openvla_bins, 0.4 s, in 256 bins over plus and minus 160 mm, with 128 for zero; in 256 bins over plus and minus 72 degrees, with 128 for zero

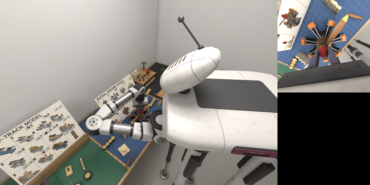R 13 144 1072, 4 76 65, 98 -14 10, 29. Base. Camera 965, -3 -76 -65

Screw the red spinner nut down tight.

128 128 128 133 192 183 54 128 128 128
